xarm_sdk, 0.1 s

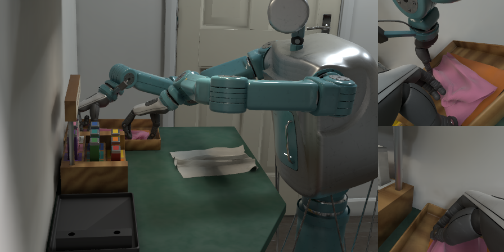R 775 -58 833, 10 46 -88, 99 -9 6, 0, tips 15 40 125, 16 53 126, 6 45 63. L 611 -46 829, 19 -7 -98, -97 15 -20, 44, tips 15 -16 124, 21 -76 125, 4 -75 125. Base. Camera 802 1559 1416, -20 -93 -32, -98 20 4
right.set_servo_cartesian([774.7, -57.7, 832.7, 176.0, -28.0, 86.7])
right.set_gripper_position(0)
right.move_thumb(15.4, 39.8, 125.1)
right.move_index(16.3, 53.1, 126.1)
right.move_middle(6.4, 44.8, 62.8)
left.set_servo_cartesian([610.7, -46.1, 828.6, -168.7, -2.4, -99.5])
left.set_gripper_position(391)
left.move_thumb(15.0, -16.3, 124.3)
left.move_index(21.0, -75.5, 125.4)
left.move_middle(4.2, -75.3, 125.0)
base.move(0.0, 0.0, 0.0)

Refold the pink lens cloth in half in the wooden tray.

right.set_servo_cartesian([774.6, -57.7, 832.3, 176.0, -28.0, 86.7])
right.set_gripper_position(2)
right.move_thumb(15.6, 52.0, 121.1)
right.move_index(18.2, 41.4, 122.1)
right.move_middle(6.4, 44.7, 63.1)
left.set_servo_cartesian([614.6, -47.7, 832.8, -166.5, -2.6, -100.1])
left.set_gripper_position(377)
left.move_thumb(15.4, -17.5, 124.4)
left.move_middle(4.1, -75.4, 124.9)
base.move(0.2, -0.2, 0.0)
